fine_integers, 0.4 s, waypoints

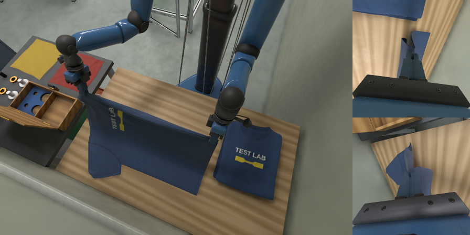R 600 -386 1044, 37 3 -93, -93 -6 -37, 4. L 559 234 1044, 38 2 -93, 92 6 38, 4. Base. Camera 781 207 1759, -32 -20 -93, -43 90 -4
60044,-38570,104354,-20653,19431,-3744,424,55920,23351,104355,19531,20734,4025,416,0,0,0

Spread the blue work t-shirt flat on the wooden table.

61786,-38470,106750,-20415,19192,-4150,0,57648,23529,106733,19289,20480,4411,0,0,-1,0
